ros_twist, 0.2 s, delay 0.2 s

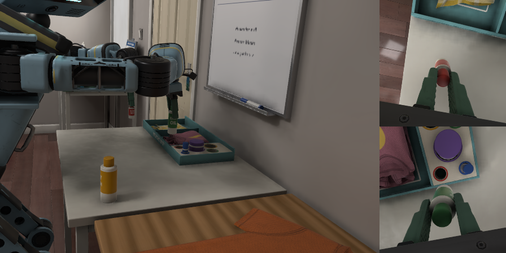R 563 -38 950, 16 0 -99, 0 -100 0, 32. L 486 305 917, 11 0 -99, -1 -100 0, 17. Base. Camera 130 -1210 1248, 38 89 -26, 92 -37 7

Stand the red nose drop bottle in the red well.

right_twist: {linear: {x: 0.152, y: -0.064, z: 0.001}, angular: {x: 0.00, y: 0.00, z: 0.00}}
right_gripper: {position: 0.029}
left_twist: {linear: {x: 0.016, y: -0.049, z: 0.002}, angular: {x: 0.00, y: 0.00, z: 0.00}}
left_gripper: {position: 0.013}
cmd_vel: {linear: {x: 0.000, y: 0.000}, angular: {z: 0.00}}
